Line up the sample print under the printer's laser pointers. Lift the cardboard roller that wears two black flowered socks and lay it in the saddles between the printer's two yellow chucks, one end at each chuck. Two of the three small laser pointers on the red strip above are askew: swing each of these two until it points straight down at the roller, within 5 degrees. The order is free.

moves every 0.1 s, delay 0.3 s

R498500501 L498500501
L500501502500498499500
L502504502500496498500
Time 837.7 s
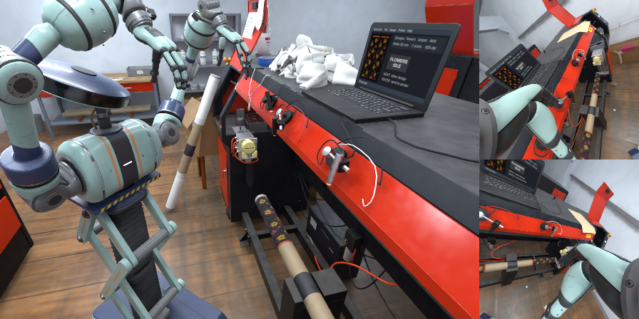C528 R452538427499600500586501449096t515488623i521606624m504606625r487607622e380525384 L489538508500600500414500552096t515512623i521394624m504394625r487393622e433551564

L506509503499492497500
L509514505499488495500
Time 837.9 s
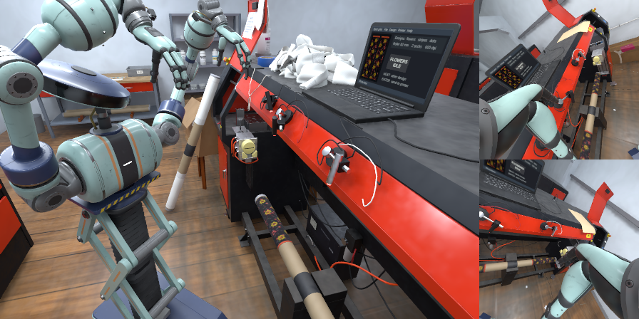C528 R452538427499600500586501449096t515488623i521606624m504606625r487607622e380525384 L490538508500600500414500551096t515512623i521394624m504394625r487393622e433552565

L511517506499485494500
L512518506499484493500
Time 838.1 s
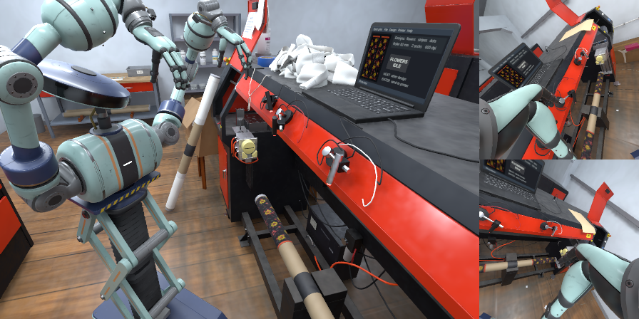C528 R452538427499600500586501449096t515488623i521606624m504606625r487607622e380525384 L491540508502600499411502546096t515512623i521394624m504394625r487393622e432553566

L513518505499484493500
L513519505499483493500
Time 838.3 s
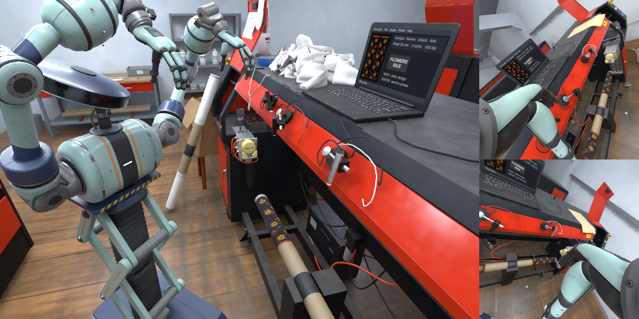C528 R452538427499600500586501449096t515488623i521606624m504606625r487607622e380525384 L494544509507600499407506535096t515512623i521394624m504394625r487393622e431555568

L513519505499483493500
L512518505499483493500
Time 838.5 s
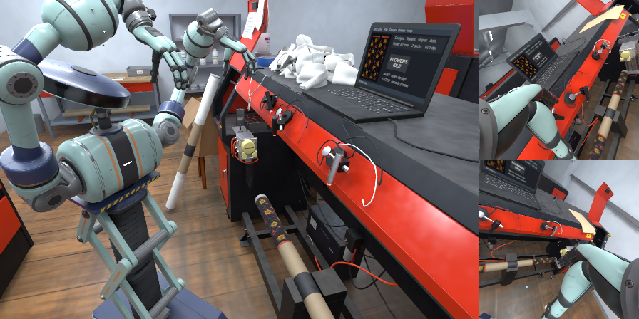C528 R452538427499600500586501449096t515488623i521606624m504606625r487607622e380525384 L498548510512599499404512524096t515512623i521394624m504394625r487393622e430557570

L512518506499484493500
L513519506499484493500
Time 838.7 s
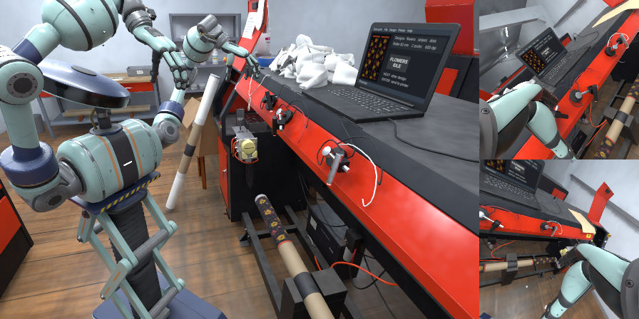C528 R452538427499600500586501449096t515488623i521606624m504606625r487607622e380525384 L501552511517599501402517510096t515512623i521394624m504394625r487393622e429559571

L513520505500484494500
L513520504500485495500
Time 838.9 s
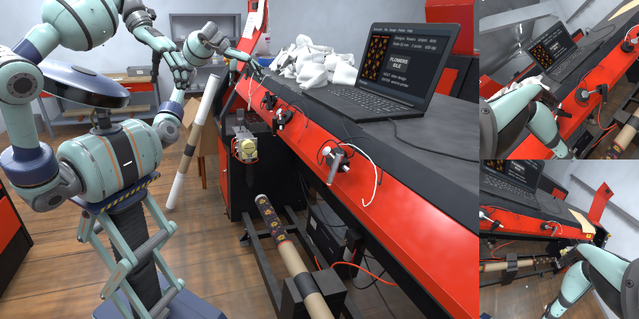C528 R452538427499600500586501449096t515488623i521606624m504606625r487607622e380525384 L504556512522598502402522498096t515512623i521394624m504394625r487393622e428559571

L510520500499490496500
L505519496
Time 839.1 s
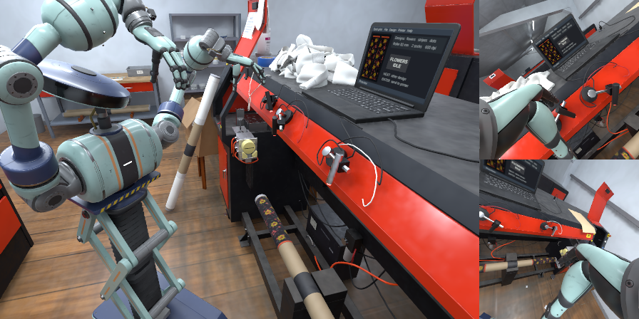C528 R452538428499600500586501449096t515488623i521606624m504606625r487607622e380525384 L508561514526597505404526486096t515512623i521394624m504394625r487393622e428559571

L500516495
L496514494
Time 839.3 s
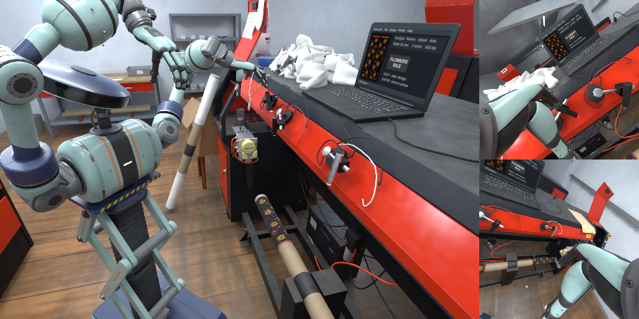C528 R452538427499600500586501449096t515488623i521606624m504606625r487607622e380525384 L511565513528596507407529478096t515512623i521394624m504394625r487393622e428558571

L494513494
L493511495
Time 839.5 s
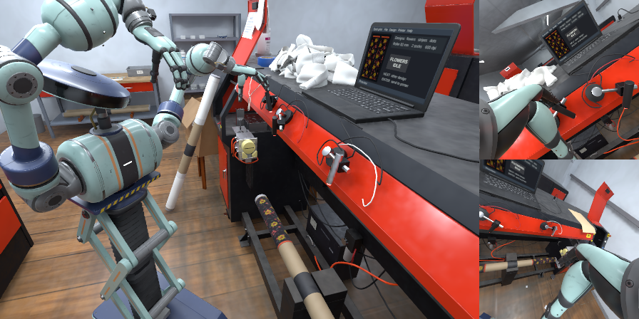C528 R452538427499600500586501449096t515488623i521606624m504606625r487607622e380525384 L511568512529595507407530477096t515512623i521394624m504393625r487393622e429559571

L494508497
Lm501502501
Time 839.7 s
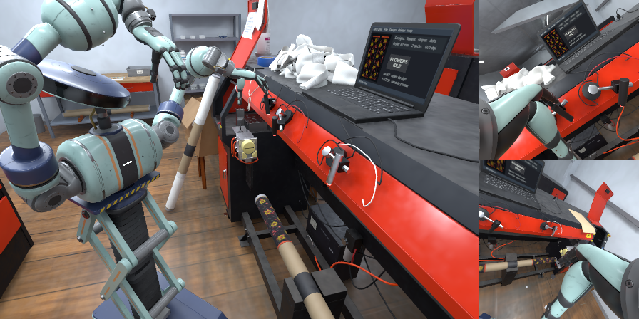C528 R451538428499600500586501449096t515488623i521606624m504606625r487607622e380525384 L510571510529595507407530477096t515512623i521394624m504392625r487393622e429559571

hold
Lm501503501
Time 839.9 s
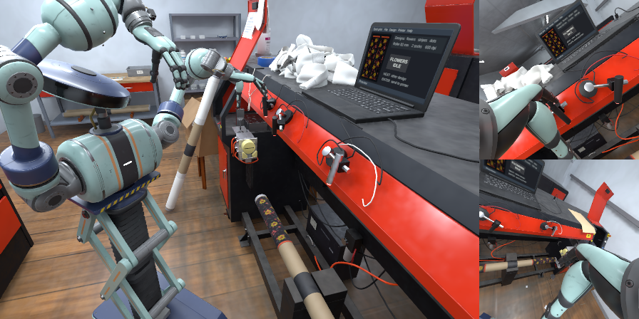C528 R452538427499600500586501449096t515488623i521606624m504606625r487607622e380525384 L509573509529595507407530477096t515512623i521394624m503392625r487393622e429559571

hold
L497495501
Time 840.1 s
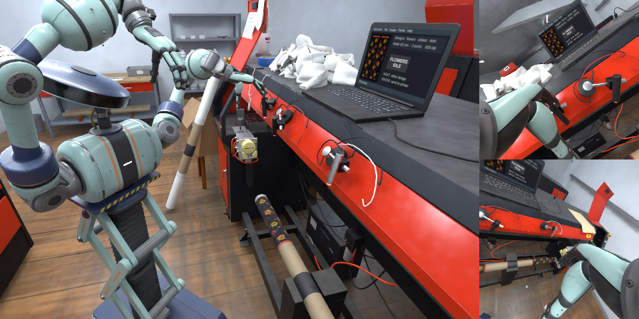C528 R452538427499600500586501449096t515488623i521606624m504606625r487607622e380525384 L509573509529595507407530477096t515512623i521394624m504393625r487393622e429559571

L494487500
L482486495m500501500
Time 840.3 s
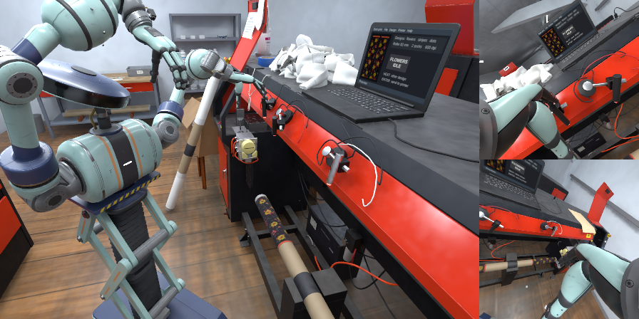C528 R452538427499600500586501449096t515488623i521606624m504606625r487607622e380525384 L509573509529596507407530477096t515512623i521394624m504393625r487393622e429559571

L466492488m500499500
L467502476
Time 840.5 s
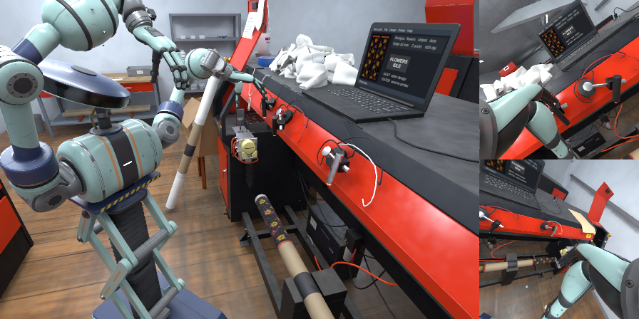C528 R452539427499600500586501449096t515488623i521606624m504606625r487607622e380525384 L509571509528596507407529477096t515512623i521394624m504395626r487393622e428558571

L484513463e519471473
L500521454e539469465
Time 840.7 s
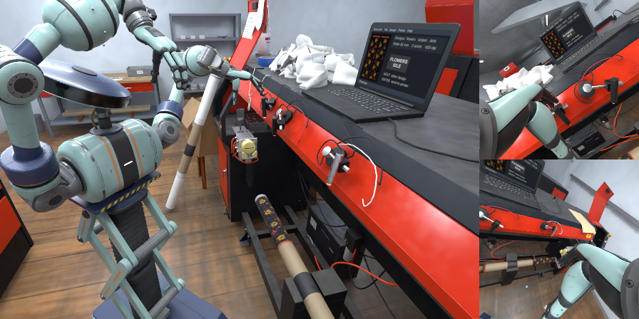C528 R452539427499600500586501449096t515488623i521606624m504606625r487607622e380525384 L502570506528596507407529477096t515512623i521394624m504395626r487393622e425556570

R502500499 L509524452e545470460
L511524452e549474455
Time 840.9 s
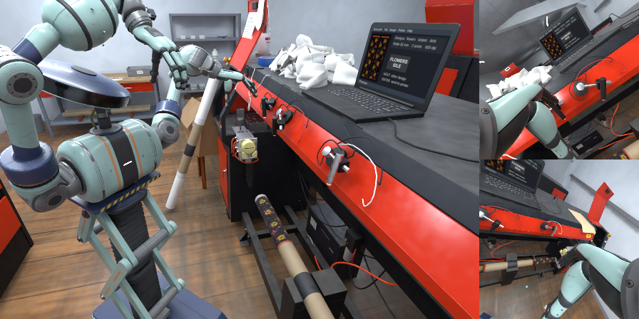C528 R451538428499600500586501449096t515488623i521606624m504606625r487607622e380525384 L498572499529595507407530477096t515512623i521394624m504394626r487393622e426552566

L509523452e554481452
L511520457e554489453
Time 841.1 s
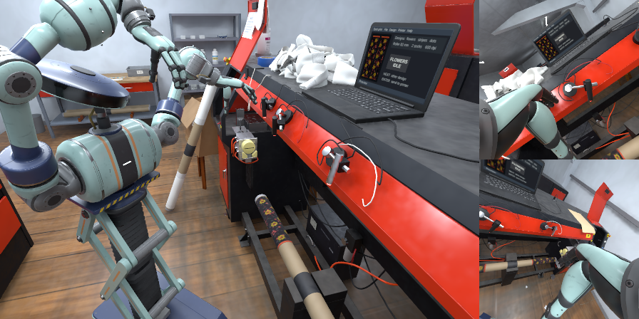C528 R451538427499600500586501449096t515488623i521606624m504606625r487607622e380525384 L499576491529595508407530477096t515512623i521394624m504394626r487393622e430549563

L516515465e550497458
L519508477e539501468
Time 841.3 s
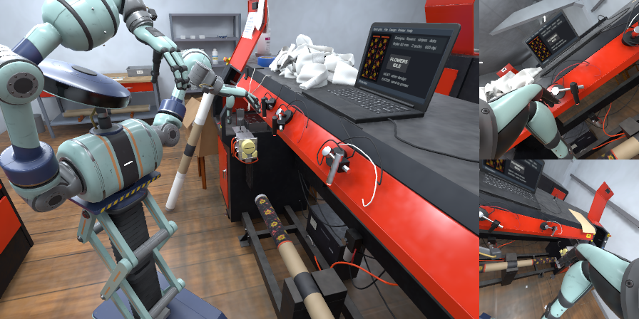C528 R452539427499600500586501449096t515488623i521606624m504606625r487607622e380525384 L503582477528596508407529477096t515512623i521394624m504394626r487393622e443542551

L521501489e525502479
L518494496e515500484
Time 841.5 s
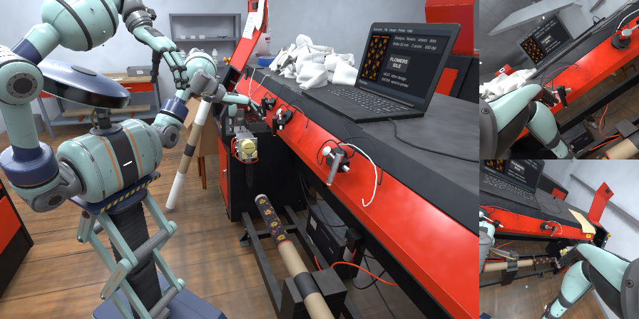C528 R451538427499600500586501449096t515488623i521606624m504606625r487607622e380525384 L506585469528596508407529477096t515512623i521394624m504394626r487393622e452542544

L512490497e511498485
L509489497m500495499e511498485
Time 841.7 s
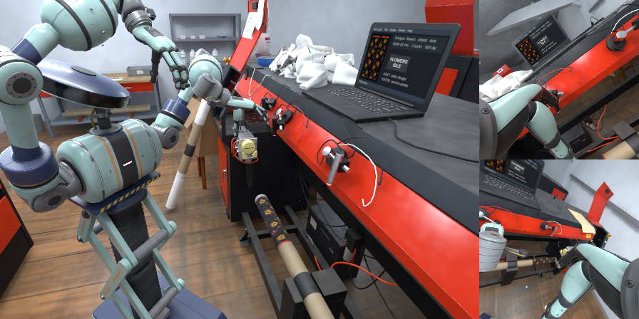C528 R452538427499600500586501449096t515488623i521606624m504606625r487607622e380525384 L511586466528596507407529477096t515512623i521394624m504394626r487393622e457542541

L509489497m500494498e513500486
L507492498m501493498e513501487
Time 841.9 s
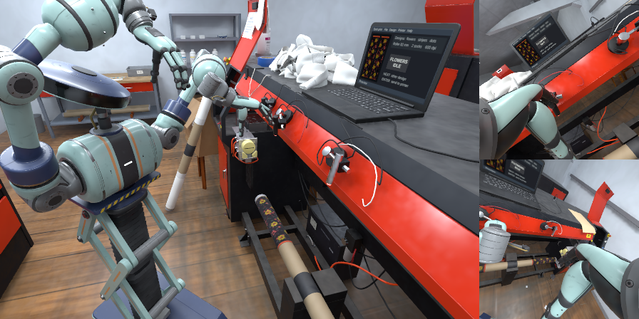C528 R451538427499600500586501449096t515488623i521606624m504606625r487607622e380525384 L514584465528596507407529477096t515512623i521394624m504398627r487393622e457542540

L504496500e510501489
Lm502493498
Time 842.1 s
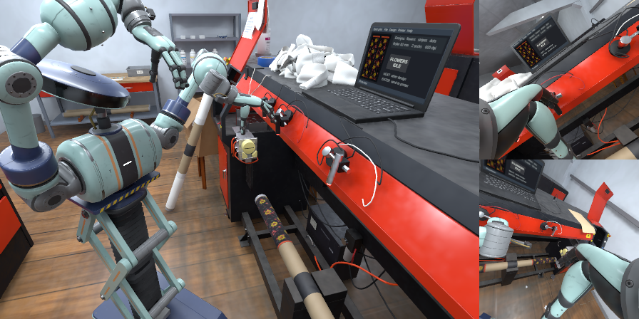C528 R451538427499600500586501449096t515488623i521606624m504606625r487607622e380525384 L515582465528596507407529477096t515512623i521394624m503398626r487393622e458542539

Lm502493498
Lm502493498
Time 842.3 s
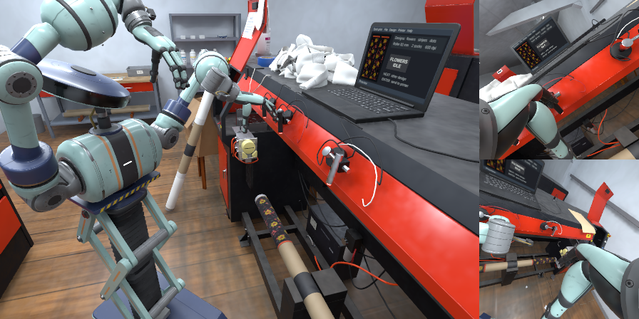C528 R452538427499600500586501449096t515488623i521606624m504606625r487607622e380525384 L516581464528596507407529477096t515512623i521394624m503396626r487393622e459542539

hold
Lm501494499
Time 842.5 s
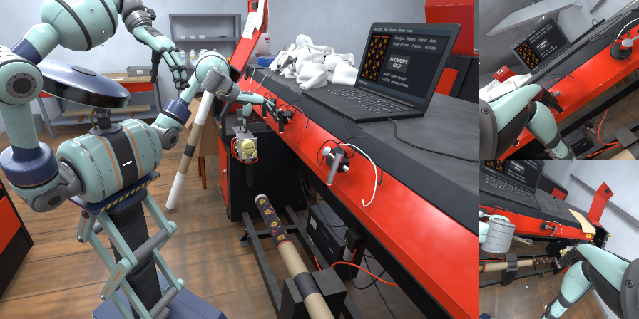C528 R451538427499600500586501449096t515488623i521606624m504606625r487607622e380525384 L516581464528596507407529477096t515512623i521394624m504395625r487393622e459542539

hold
L496500500
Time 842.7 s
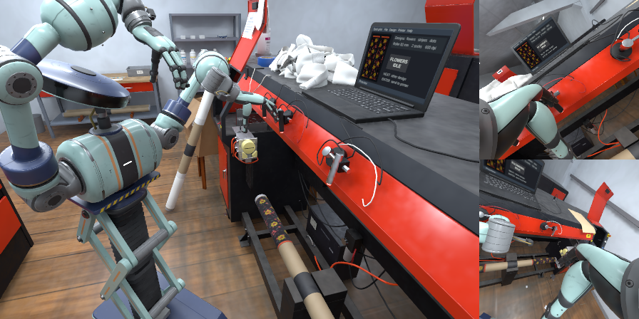C528 R451538427499600500586501449096t515488623i521606624m504606625r487607622e380525384 L516581464529596507407529477096t515512623i521394624m504394625r487393622e459542539

L488500498
L480493497m500499500
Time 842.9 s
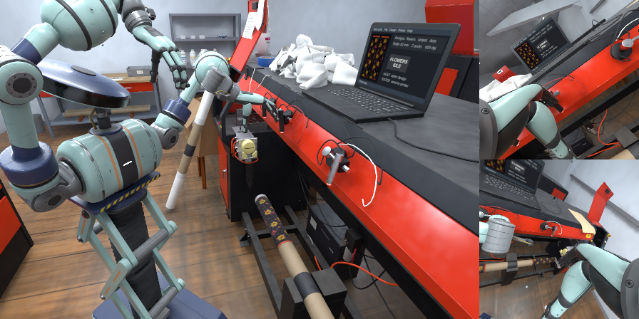C528 R451538427499600500586501449096t515488623i521606624m504606625r487607622e380525384 L516581464529596507407529477096t515512623i521394624m504393625r487393622e459542539

L475482496500500500500m499504501
L485472498
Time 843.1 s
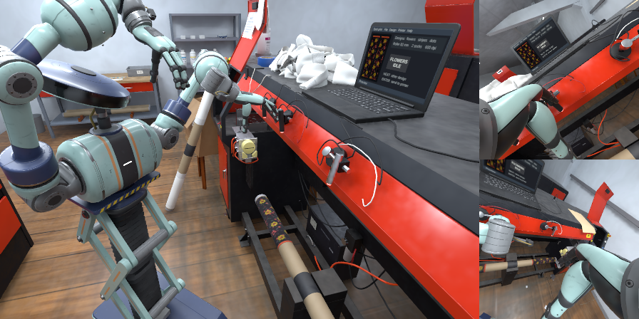C528 R452538427499600500586501449096t515488623i521606624m504606625r487607622e380525384 L515581464528596507407529477096t515512623i521394624m505389624r487393622e458542539

L505465503m499504501
L522475508
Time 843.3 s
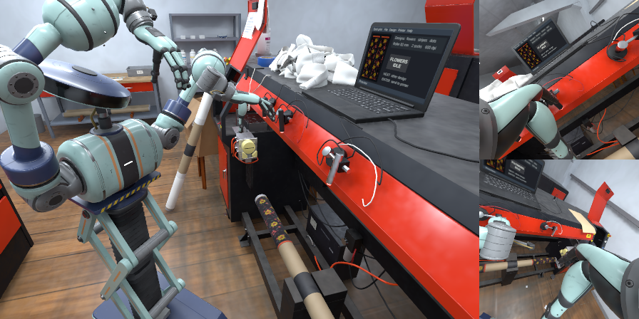C528 R452538427499600500586501449096t515488623i521606624m504606625r487607622e380525384 L510578463528596507407529477096t515512623i521394624m505390625r487393622e456540538

L531495509m500501500
L526510507
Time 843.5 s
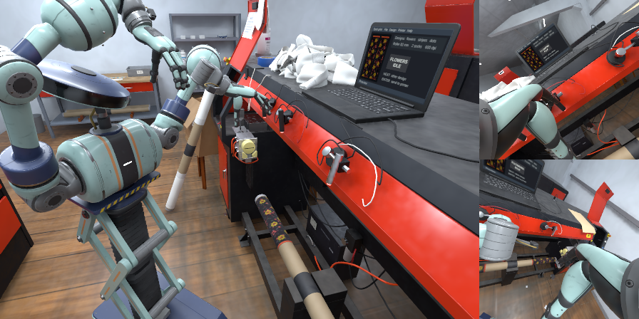C528 R451538427499600500586501449096t515488623i521606624m504606625r487607622e380525384 L510571463529596507407529477096t515512623i521394624m504393625r487393622e454538538

L512514503e518507492
L501510501
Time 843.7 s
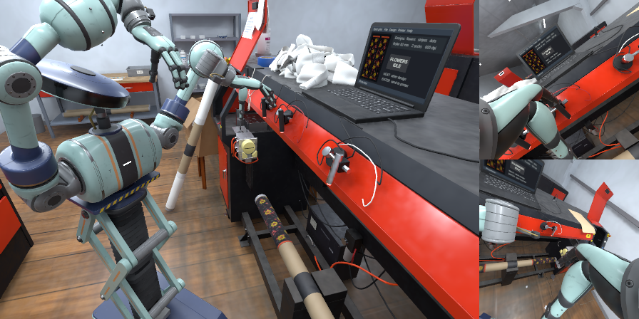C528 R451538427499600500586501449096t515488623i521606624m504606625r487607622e380525384 L517569465528596507407529477096t515512623i521394624m504394626r487393622e456540538

hold
hold
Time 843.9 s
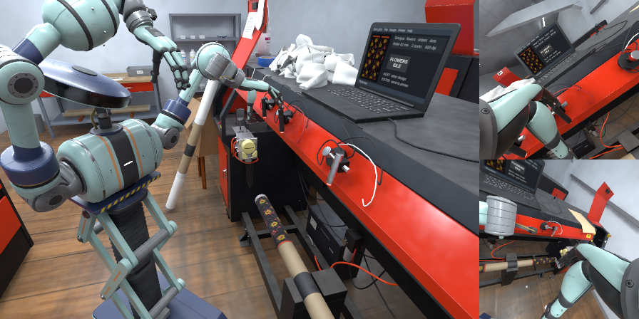C528 R452539427499600500586501449096t515488623i521606624m504606625r487607622e380525384 L521572465528596507407529477096t515512623i521394624m504393625r487393622e458541539

hold
L499499501m500503501
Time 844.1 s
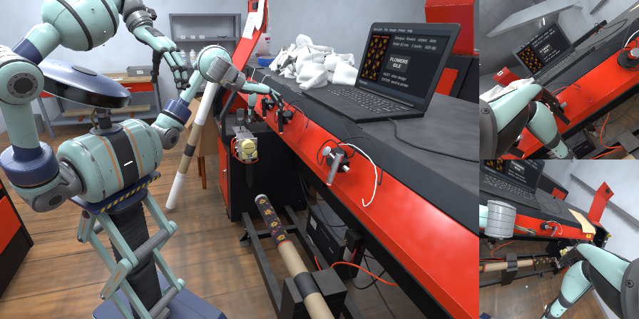C528 R452538427499600500586501449096t515488623i521606624m504606625r487607622e380525384 L520573465529596507407529477096t515512623i521394624m504392625r487393622e458542539

L496493500
L491486499m500503501
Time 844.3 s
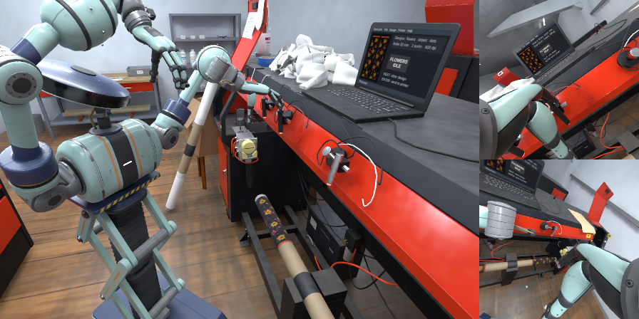C528 R452538427499600500586501449096t515488623i521606624m504606625r487607622e380525384 L520573465529596507407529477096t515512623i521394624m504392625r487393622e459542539

L478486496m500501500
L468492494
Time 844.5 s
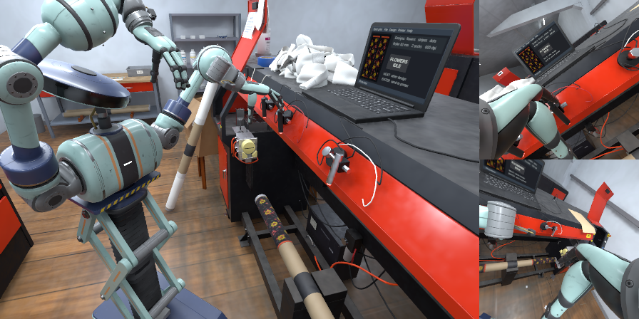C528 R452538427499600500586501449096t515488623i521606624m504606625r487607622e380525384 L520572465528596507407529477096t515512623i521394624m504393625r487393622e458541539

L469496494m500499500
L478498496m500499500
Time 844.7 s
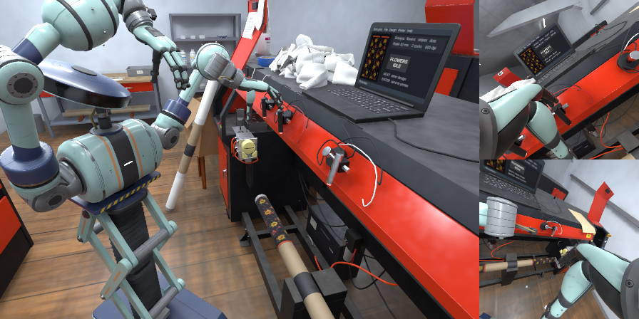C528 R452538427499600500586501449096t515488623i521606624m504606625r487607622e380525384 L516569464528596507407529477096t515512623i521394624m504395626r487393622e456540538

L489499498
hold
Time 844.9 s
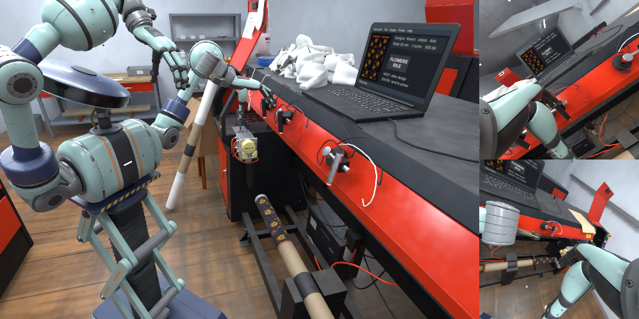C528 R451538427499600500586501449096t515488623i521606624m504606625r487607622e380525384 L510569463529596507407529477096t515512623i521394624m504394626r487393622e453538537

L499499501
hold
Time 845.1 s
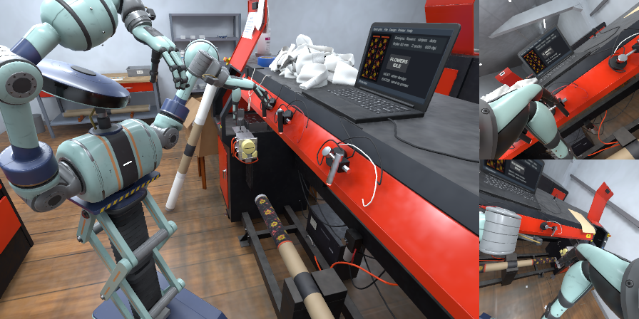C528 R451538427499600500586501449096t515488623i521606624m504606625r487607622e380525384 L507568462529596507407529477096t515512623i521394624m504394626r487393622e452537537

hold
hold
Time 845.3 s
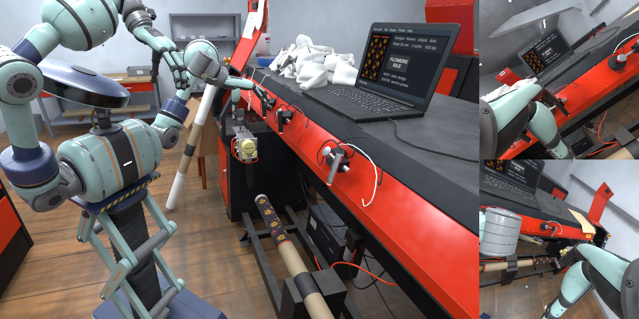C528 R452538427499600500586501449096t515488623i521606624m504606625r487607622e380525384 L507569462528596507407529477096t515512623i521394624m504394626r487393622e452537537

L497499502
L497498502
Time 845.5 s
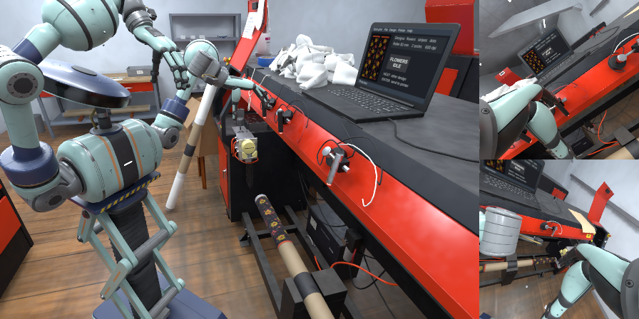C528 R452538427499600500586501449096t515488623i521606624m504606625r487607622e380525384 L507568462528596507407529477096t515512623i521394624m504394626r487393622e452537537

hold
L498499501
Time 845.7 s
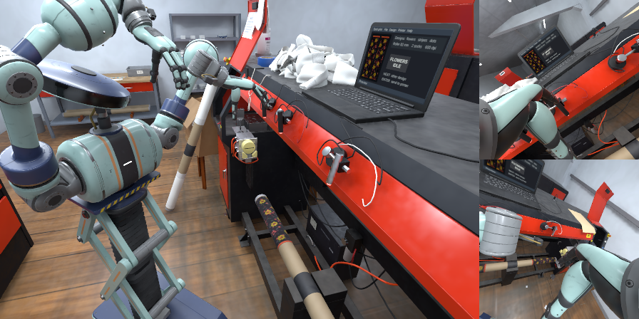C528 R452538427499600500586501449096t515488623i521606624m504606625r487607622e380525384 L507568462528596507407529477096t515512623i521394624m504394626r487393622e452537537

hold
hold
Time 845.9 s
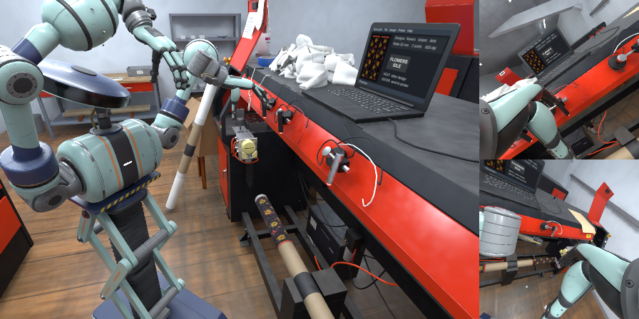C528 R452538427499600500586501449096t515488623i521606624m504606625r487607622e380525384 L507568462528596507407529477096t515512623i521394624m504394626r487393622e452537537

hold
R499502501 L498502501
R499505501e509509497 L498505501e509505489
